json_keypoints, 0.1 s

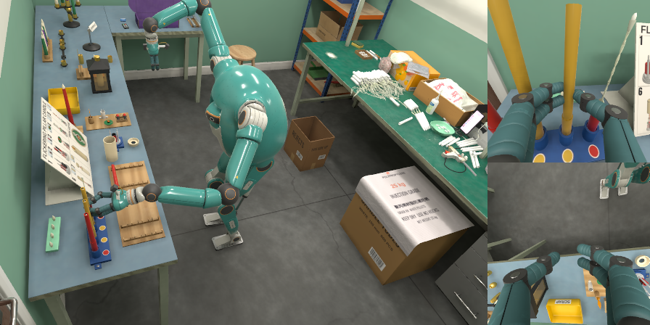R 359 -429 285, -8 -12 -99, 6 99 -12, 26, tips 0 -22 145, 12 21 146, -12 21 146. L 728 381 162, 97 -11 -22, -11 -99 0, 10, tips 0 14 145, 12 -13 146, -12 -13 146. Base. Camera 605 1335 1260, -33 -66 -67, -94 32 14
{"right": {"points": [368.5, -414.6, 403.9, 357.4, -451.4, 287.9, 360.1, -406.2, 282.3], "thumb": [0.0, -22.0, 145.3], "index": [11.5, 20.7, 146.3], "middle": [-11.5, 20.7, 146.3]}, "left": {"points": [612.1, 394.3, 188.4, 726.6, 366.2, 161.8, 730.0, 395.6, 161.8], "thumb": [0.0, 13.7, 144.6], "index": [11.5, -13.1, 146.1], "middle": [-11.5, -12.9, 146.0]}, "base": [0.0, 0.0, 0.000]}

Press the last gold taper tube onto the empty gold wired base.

{"right": {"points": [368.7, -414.6, 403.7, 357.5, -451.6, 287.8, 360.2, -406.1, 282.1], "thumb": [0.0, -22.5, 145.1], "index": [11.5, 21.0, 146.3], "middle": [-11.5, 21.0, 146.3]}, "left": {"points": [612.2, 394.2, 179.0, 727.1, 370.9, 151.8, 729.4, 390.8, 151.7], "thumb": [0.0, -10.7, 131.7], "index": [11.5, 7.7, 136.2], "middle": [-11.5, 7.5, 136.4]}}
